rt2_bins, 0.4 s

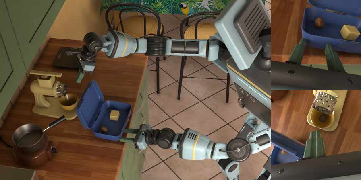R 687 -555 196, 44 -9 -89, -23 -97 -2, 0. L 628 -280 21, 54 -79 -29, -83 -56 1, 42. Camera 1207 772 1484, -38 -61 -70, -82 56 -4

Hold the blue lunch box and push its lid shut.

0 128 126 91 128 128 128 255 128 127 128 128 128 128 158
